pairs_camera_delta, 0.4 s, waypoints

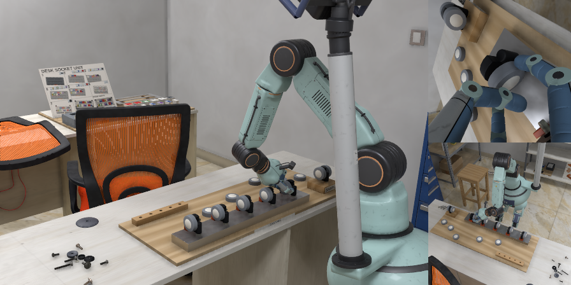R 250 145 1737, 59 44 68, -47 87 -15, 44, tips 0 24 114, 30 12 149, -30 14 150. Base. Camera 748, 2 -95 -30

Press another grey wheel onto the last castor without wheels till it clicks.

position x=+4 y=-1 z=+3 rotation rx=+0.0 ry=+0.0 rz=+0.0 grip=-15 thumb thumb_x=+0 thumb_y=+0 thumb_z=+0 index index_x=-14 index_y=-2 index_z=-3 middle middle_x=+15 middle_y=-3 middle_z=-4 | base forward=+0 left=+0 turn_left=+0.0
